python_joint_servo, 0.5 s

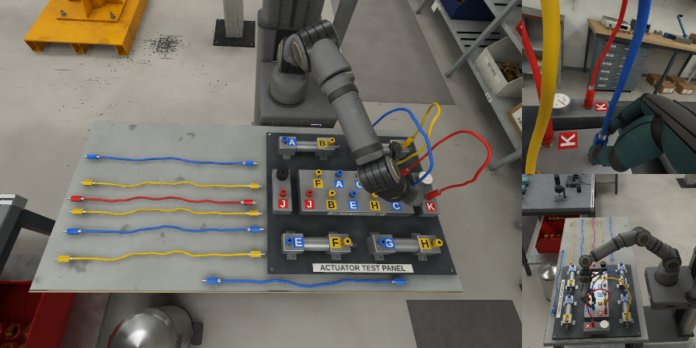R joints 3 41 26 70 32 61 -42, 513 265 907, -42 29 -86, 57 82 -1, 6, tips 15 26 104, 14 52 106, 6 38 53. Torso joints 428. Base. Camera 754 -136 1482, -44 5 -89, 0 100 5
arm.servo_j([0.046, 0.720, 0.457, 1.225, 0.552, 1.063, -0.733])
arm.gripper.move(0.006)
arm.move_thumb(0.015, 0.026, 0.104)
arm.move_index(0.014, 0.052, 0.106)
arm.move_middle(0.006, 0.038, 0.053)
torso.move(0.428)
base.move(0.000, 0.000, 0.000)

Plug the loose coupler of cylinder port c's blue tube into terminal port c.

arm.servo_j([0.039, 0.707, 0.450, 1.184, 0.537, 1.096, -0.705])
arm.gripper.move(0.011)
arm.move_thumb(0.013, 0.023, 0.104)
arm.move_index(0.013, 0.057, 0.105)
arm.move_middle(0.005, 0.037, 0.061)
